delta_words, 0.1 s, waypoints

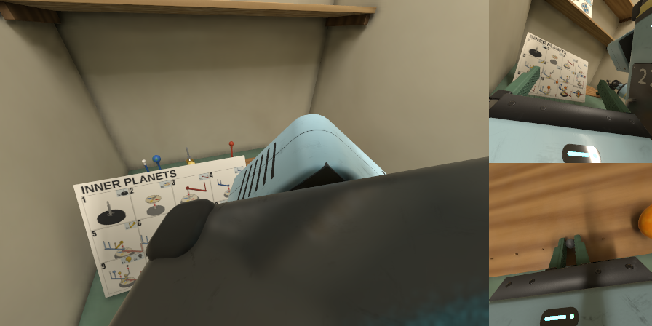R 278 522 540, -20 77 61, 95 -1 32, 16. L -184 371 -52, 2 -29 96, 98 -17 -7, 110. Base. Head -80 37. Camera 552, 0 60 80, 100 0 0

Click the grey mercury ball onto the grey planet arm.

R left 1 up 31 away 1 tipaway 0 close 15 L right 0 tipaway 0 B500500500 E501500
